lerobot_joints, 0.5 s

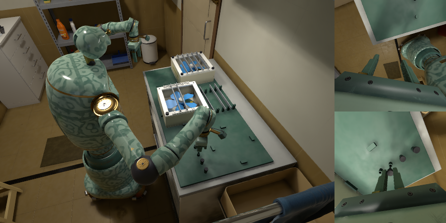R joints 110 91 -92 111 130 -115 95, 412 -485 906, 1 0 -100, -60 -80 0, 16. L joints 109 58 -73 122 154 -135 -107, 429 249 994, 0 0 -100, -69 -72 0, 60. Torso joints 212. Base. Camera 75 -841 1659, 31 61 -73, 87 -49 -4
{"right_j1.pos": 110.2, "right_j2.pos": 91.0, "right_j3.pos": -91.5, "right_j4.pos": 110.7, "right_j5.pos": 129.7, "right_j6.pos": -115.2, "right_j7.pos": 94.9, "right_grip.pos": 15, "left_j1.pos": 109.0, "left_j2.pos": 57.8, "left_j3.pos": -73.0, "left_j4.pos": 122.4, "left_j5.pos": 154.4, "left_j6.pos": -135.0, "left_j7.pos": -106.5, "left_grip.pos": 55, "t1.pos": 212.4, "forward.pos": 0.0, "left.pos": 0.0, "turn_left.pos": 0.0}

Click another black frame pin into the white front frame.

{"right_j1.pos": 120.1, "right_j2.pos": 76.9, "right_j3.pos": -92.0, "right_j4.pos": 108.8, "right_j5.pos": 142.6, "right_j6.pos": -126.7, "right_j7.pos": 106.8, "right_grip.pos": 0, "left_j1.pos": 108.9, "left_j2.pos": 57.9, "left_j3.pos": -72.9, "left_j4.pos": 122.4, "left_j5.pos": 154.3, "left_j6.pos": -135.0, "left_j7.pos": -106.5, "left_grip.pos": 55, "t1.pos": 212.8, "forward.pos": 0.0, "left.pos": 0.0, "turn_left.pos": 0.0}
